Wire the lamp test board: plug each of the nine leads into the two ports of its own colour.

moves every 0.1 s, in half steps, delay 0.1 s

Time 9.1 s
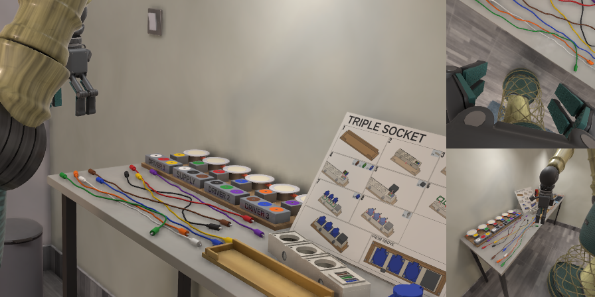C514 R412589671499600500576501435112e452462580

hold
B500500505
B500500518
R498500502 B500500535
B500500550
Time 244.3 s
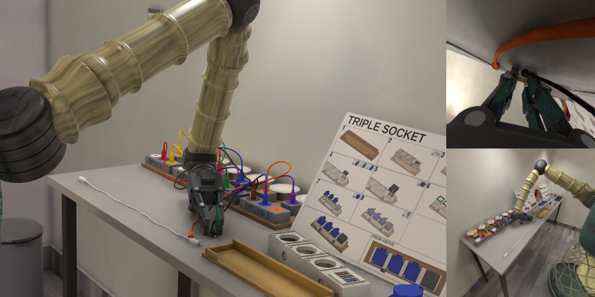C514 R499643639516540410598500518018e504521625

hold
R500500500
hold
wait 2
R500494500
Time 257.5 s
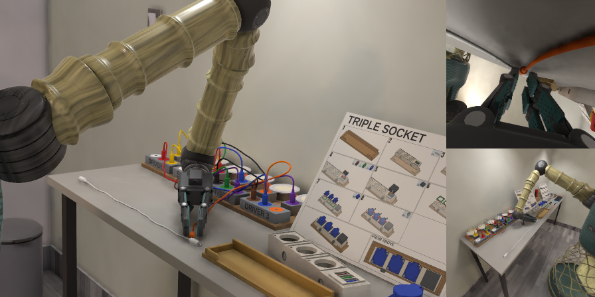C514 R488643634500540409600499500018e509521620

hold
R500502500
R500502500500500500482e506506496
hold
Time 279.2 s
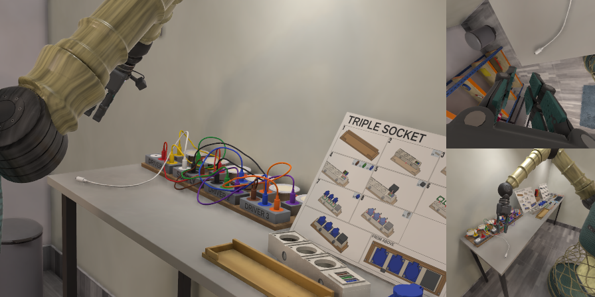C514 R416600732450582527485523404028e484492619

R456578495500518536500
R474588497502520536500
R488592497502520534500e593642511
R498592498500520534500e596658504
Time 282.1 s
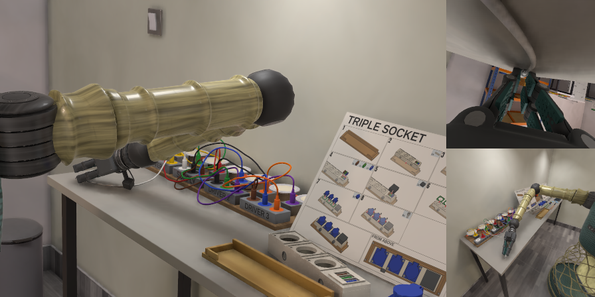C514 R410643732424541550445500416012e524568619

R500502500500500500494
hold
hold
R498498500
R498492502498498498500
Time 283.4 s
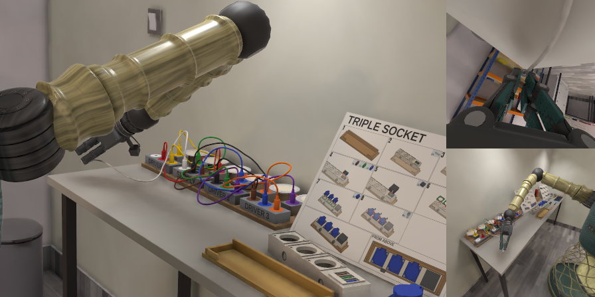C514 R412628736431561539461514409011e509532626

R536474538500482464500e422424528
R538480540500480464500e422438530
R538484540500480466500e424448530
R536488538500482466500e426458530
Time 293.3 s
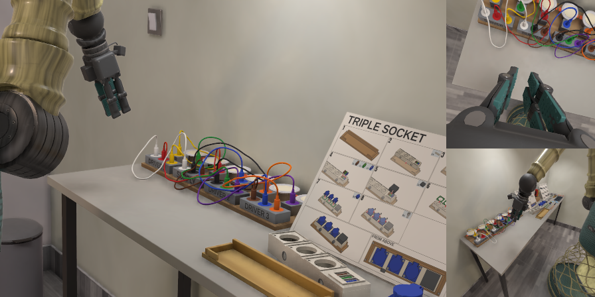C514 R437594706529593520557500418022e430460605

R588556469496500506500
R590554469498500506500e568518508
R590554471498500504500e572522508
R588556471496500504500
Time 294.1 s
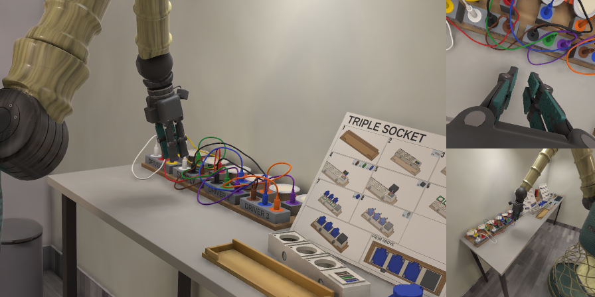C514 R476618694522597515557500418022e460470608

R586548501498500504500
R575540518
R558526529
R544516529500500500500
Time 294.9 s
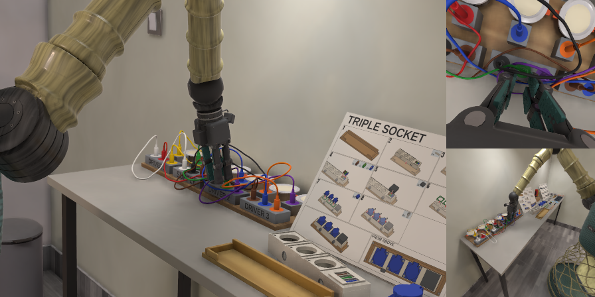C514 R502631699518598513557500418022e483485612

hold
hold
R500500500500502500478
hold
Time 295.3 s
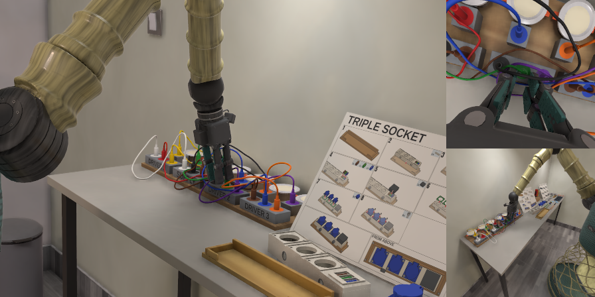C514 R502631699518597513557500418022e483485612

hold
R498500500
hold
hold
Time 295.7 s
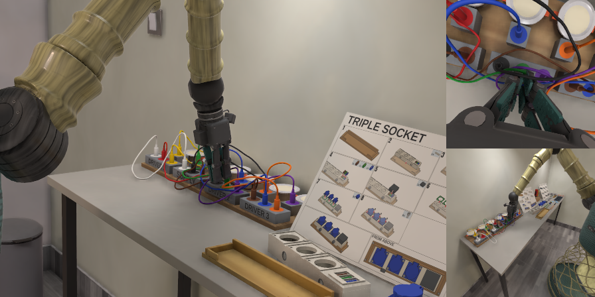C514 R502631699518597513556500417005e483485612

hold
hold
R498506500
R498514500
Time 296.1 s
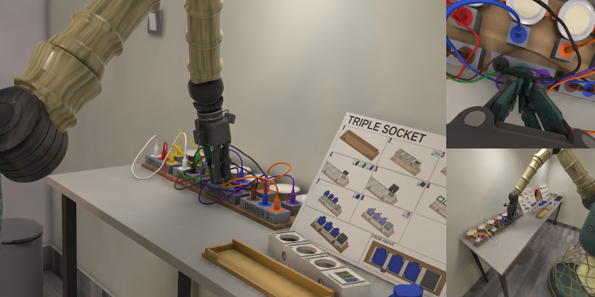C514 R502631699519597513556500417005e483485612

R500522500
R500526500
R500528500
hold
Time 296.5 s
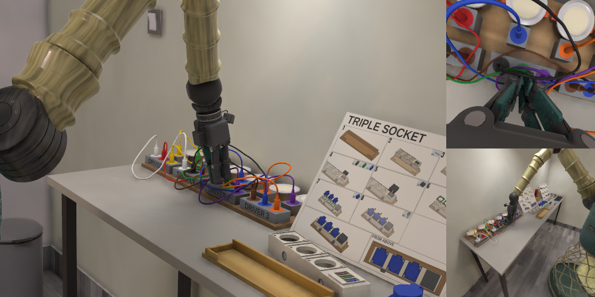C514 R502631699520597514556501417005e481485614

R500528500496498504500
hold
R500524500
R500512500
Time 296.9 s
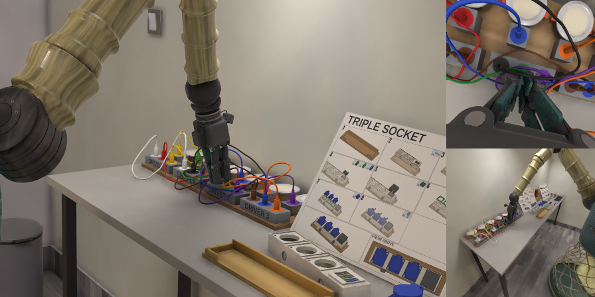C514 R502632699521597514556500417005e479484614

R500500500
R500496500e527506486
Re519504491
hold
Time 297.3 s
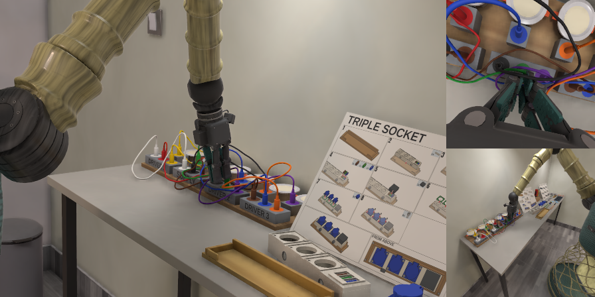C514 R502631699519597513557500418005e482485612

hold
hold
R498498500500500500514
hold
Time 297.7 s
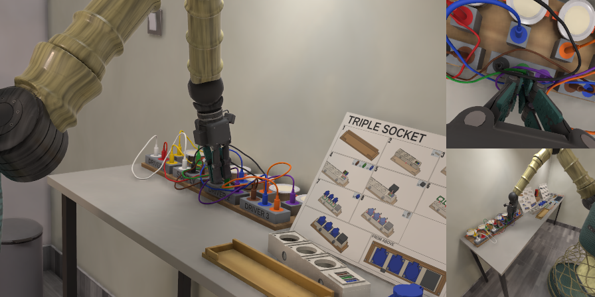C514 R502631699519597513557500418005e483485612

hold
hold
hold
R496494500
R490488495
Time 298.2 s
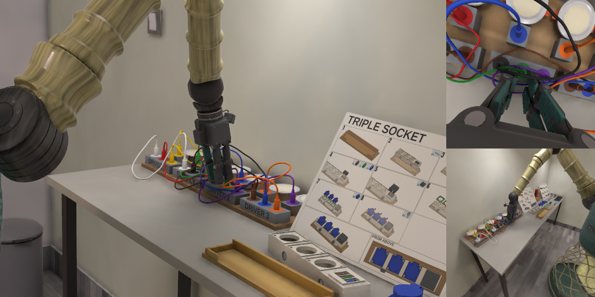C514 R502631699519597512557500418019e483485612

R479480487
R469474478
R456466471
R446458463
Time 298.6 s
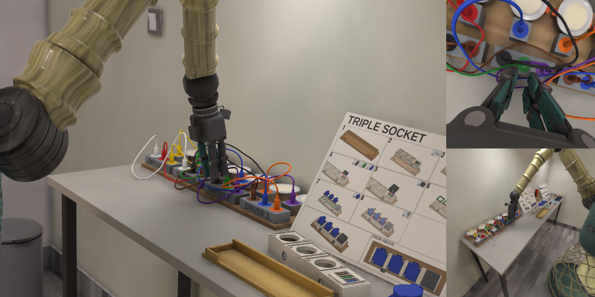C514 R498627697519597513557500418020e480481609

R442446461e467452454
R442436461500500500520e471452442
R449432455
R457432449
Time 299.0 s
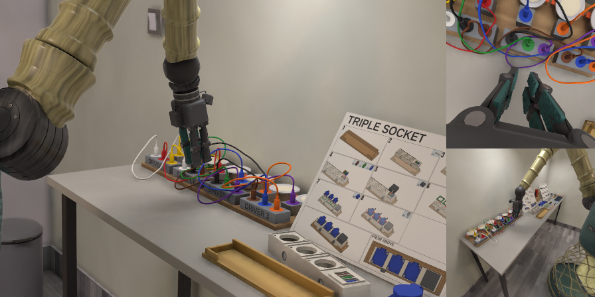C514 R486616688519597513557500418024e472471600

R465436440
R472442428e491462411
R476446423
R479450421
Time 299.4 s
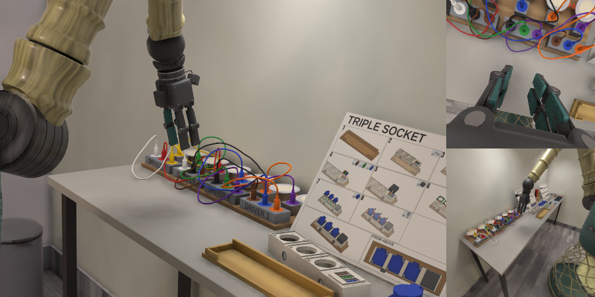C514 R479602675519597513557500418040e467461583

R482456423
R484460427e516488403
R485472441498500502500e575518408
R492486463e625550425
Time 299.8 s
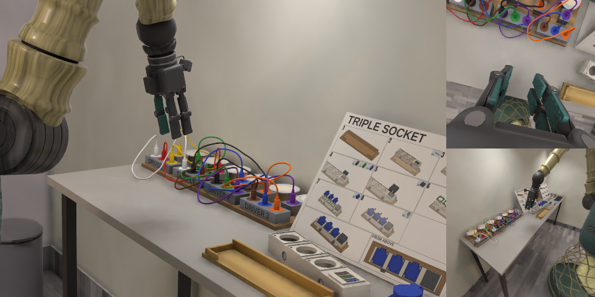C514 R474592659519597513557500418040e465455562

R501490482e636570442
R501490488e603560456
R497490484e560538467
R493490482e540526474
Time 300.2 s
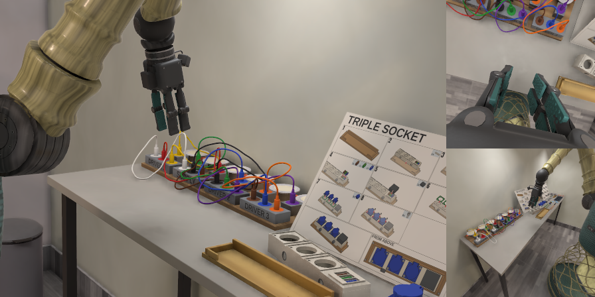C514 R474589653518597513557500418040e490467548

R493490484e544530474
R497492484e550538475
R497490478e564554466
R492482467e579572456
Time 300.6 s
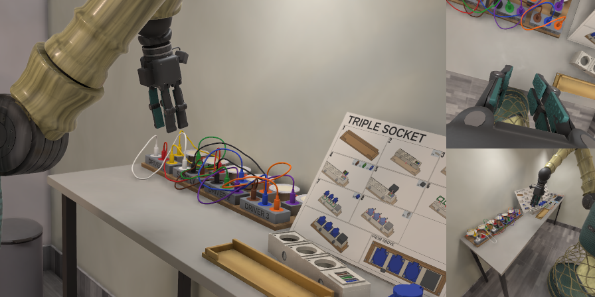C514 R473587649518597513557500418040e499473542

R492480467e568568460
R495488476e542546474
R497496490e521524489
R496498498
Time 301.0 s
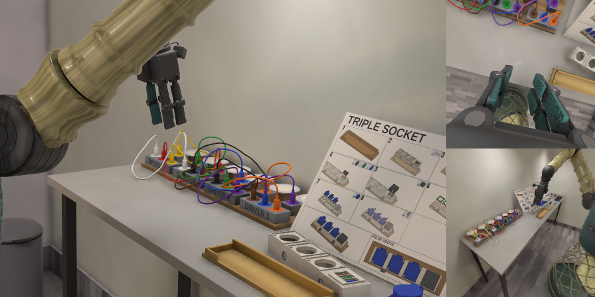C514 R472584642518597513557500418040e513486534

R498498500
hold
hold
hold
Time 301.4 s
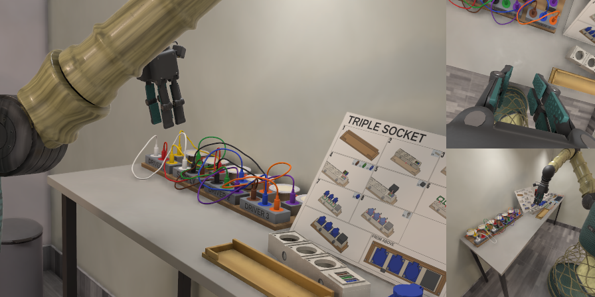C514 R472583642518597513557500418040e513487534

hold
hold
hold
hold
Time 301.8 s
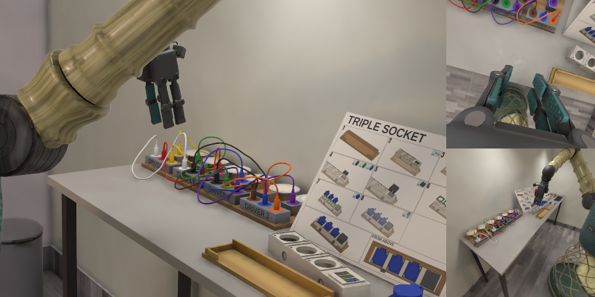C514 R472583642518597513557500418040e513487534

hold
hold
hold
hold
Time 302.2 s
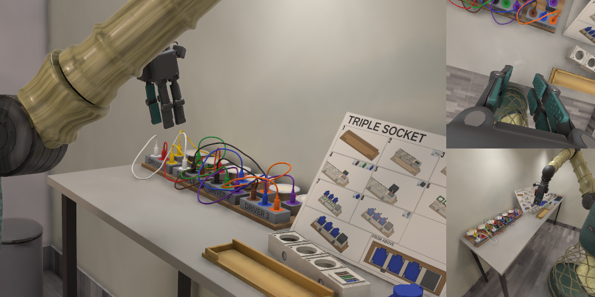C514 R472584642518597513557500418040e513487534

done
